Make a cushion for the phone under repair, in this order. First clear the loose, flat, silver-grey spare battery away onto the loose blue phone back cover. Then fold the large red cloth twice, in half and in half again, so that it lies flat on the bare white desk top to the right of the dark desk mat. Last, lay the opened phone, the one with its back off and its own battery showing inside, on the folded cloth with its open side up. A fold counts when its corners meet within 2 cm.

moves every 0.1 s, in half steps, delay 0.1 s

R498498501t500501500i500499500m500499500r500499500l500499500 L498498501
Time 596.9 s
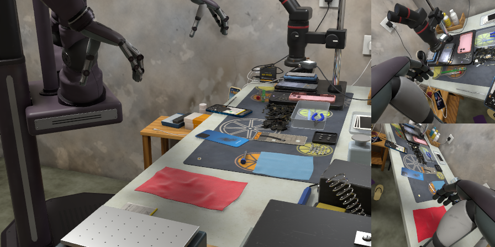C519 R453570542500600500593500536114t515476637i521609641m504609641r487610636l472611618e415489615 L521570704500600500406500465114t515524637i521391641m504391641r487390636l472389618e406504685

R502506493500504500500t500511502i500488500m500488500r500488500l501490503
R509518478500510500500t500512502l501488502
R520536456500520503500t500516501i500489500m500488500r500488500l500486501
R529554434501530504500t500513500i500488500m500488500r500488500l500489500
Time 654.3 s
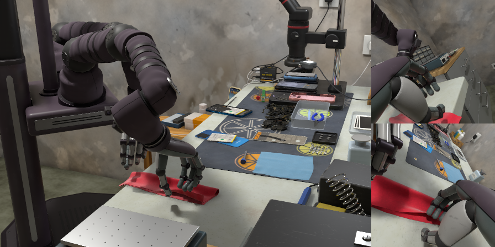C519 R493626505502600503575497566027t515521639i521563640m504563640r488564636l473566620e460548570 L461623532491577437489562578026t515478640i521437641m504437641r487437636l473434621e440565668

R485450493495528504500
R489460495498522504500
R493476498
R497488500500506500500
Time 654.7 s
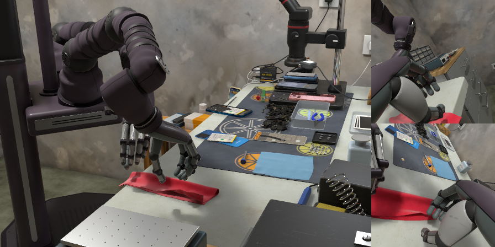C519 R490618504500600500585500553027t515521639i521563640m504563640r488564636l473566620e460541573 L461623532491577437489562578026t515478640i521437641m504437641r487437636l473434621e440565668

hold
R500498503
hold
L498498504
L493494518
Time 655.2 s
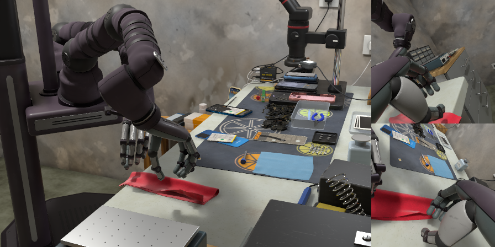C519 R490617504500600500586500551027t515521639i521563640m504563640r488564636l473566620e460540573 L461623532491577437489562578026t515478640i521437641m504437641r487437636l473434621e440565668

R497498502t500496500i500505500m500505500r500505500l500505500 L489490535
R487496509502506496500 L485484563
R476496518503514490500 L484480586t500502500i500498500m500498500r500498500l500498500
R461494528505522484500 L493482605499498498500
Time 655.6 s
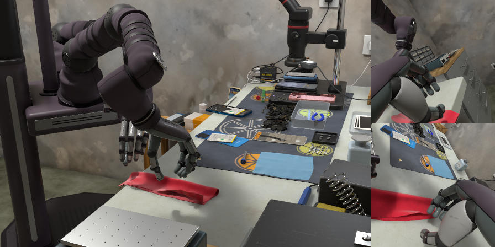C519 R490617504501600501586499550034t515518639i521567640m504567640r488568636l473570621e460539574 L460622537491577437489562578026t515478640i521437641m504437641r487437636l473434621e446562675

R450496537506530478500e481446519 L506486612500494497500
R442498543507534475500 L517492614499492496500
R440500544507536475500 L524496614498492497500
R442502545505534474500 L528500613498492497500
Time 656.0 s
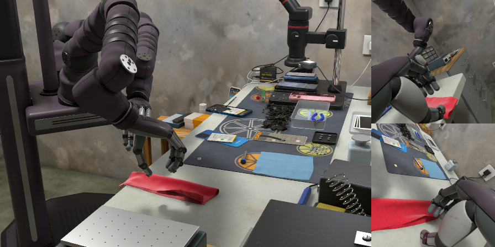C519 R481617511516599503594484532036t515517639i521568640m504568640r488568636l473571620e455526578 L461619559496577436487563577030t515480640i521435641m504435641r487435636l473432621e462562703

R443504547504534472500 L530498612498492497500
R444508549501534472500 L529498610496492495500
R447510549501536472500 L529498610496492495500
R450512550500536473500 L528498609496492495500e508526613
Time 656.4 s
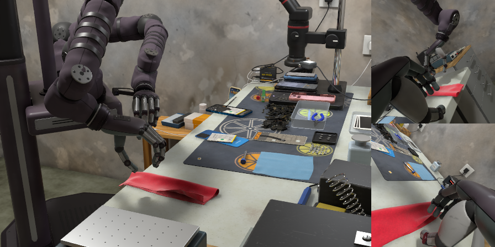C519 R473617518531595500594469513036t515517639i521568640m504568640r488568636l473571620e449520580 L466619577500576434485565575030t515480640i521435641m504435641r487435636l473432621e466566719

R451514551500534473500 L527498601499492496500e501520603
R452518550497534472500 L520498582499494498500e498514581
R453520552497534472500 L514496559499494498500
R453520552497534472500 L508498534
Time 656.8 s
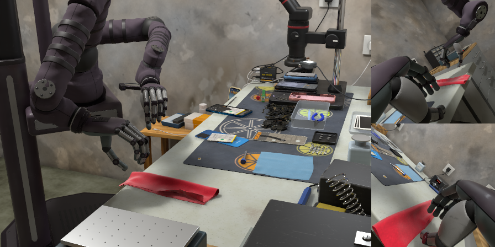C519 R464620528548587489587451490036t515517639i521568640m504568640r488568636l473571620e442515580 L472618596506574433483567572030t515480640i521435641m504435641r487435636l473432621e467571742

R453520552497534472500
R455520550496534471500
R458520548495534474500
R464518542496528478500
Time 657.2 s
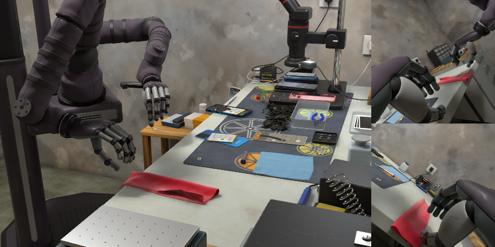C519 R458623535557579478575438476036t515517639i521568640m504568640r488569636l473571620e439518576 L473618599507574433482567572030t515480640i521435641m504435641r487435636l473432621e467571743

R472512533497522482500
R483506520
R493502510499506496500
R498500504
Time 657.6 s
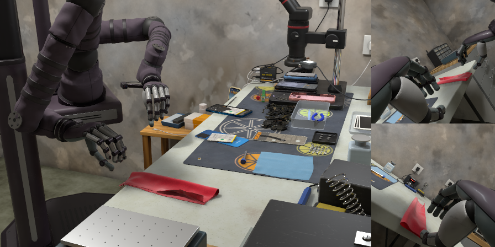C519 R453626541562571467563430467036t515517639i521568640m504568640r488569636l473571620e437524571 L473618599507574433482567572030t515480640i521435641m504435641r487435636l473432621e467571743

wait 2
R498498501
hold
R506496498502498503500
R518492491506498508500
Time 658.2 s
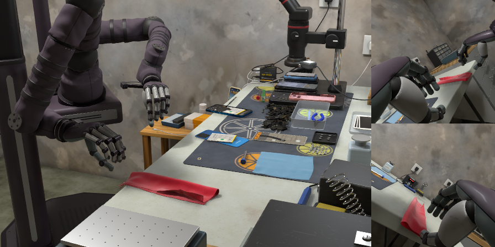C519 R453626541562571466563430466036t515517639i521568640m504568640r488569636l473571620e437524571 L473618599507574433482567572030t515480640i521435641m504435641r487435636l473432621e467571743

R540486483512498513500
R558480475518498521500
R572476470521496529500
R578476465524496532500
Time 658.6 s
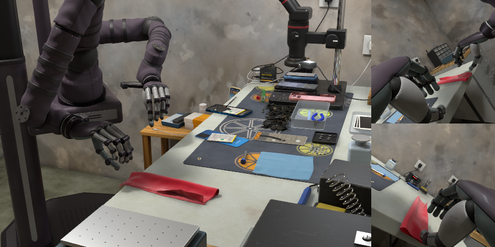C519 R460624538555579474570439462036t515517639i521568640m504568640r488569636l473571620e439513581 L473618599507574433482567572030t515480640i521435641m504435641r487435636l473432621e467571743

R583476464525496534500
R586480462526496533500
R592484460526496533500
R598492455527498530500
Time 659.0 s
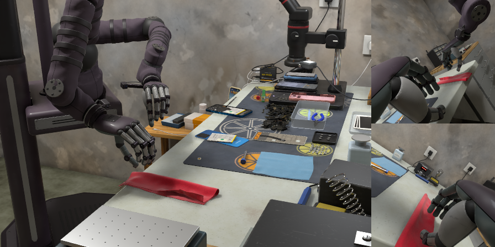C519 R475622532538592490581462456036t515517639i521568640m504568640r488569636l473571620e439505592 L473618599507574433482567572030t515480640i521435641m504435641r487435636l473432621e467571743

R606498452529498529500
R610506451529498526500
R609512452528500524500
R600516457525500521500
